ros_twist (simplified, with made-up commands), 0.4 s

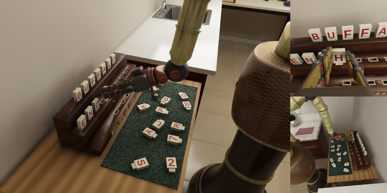R 573 479 156, 81 35 -47, 36 -93 -7, 33. Camera 76 970 645, 45 -67 -60, -81 -59 5

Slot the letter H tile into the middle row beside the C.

twist: {linear: {x: 0.035, y: 0.008, z: -0.020}, angular: {x: -0.04, y: -0.31, z: -0.07}}
gripper: {position: 0.025}
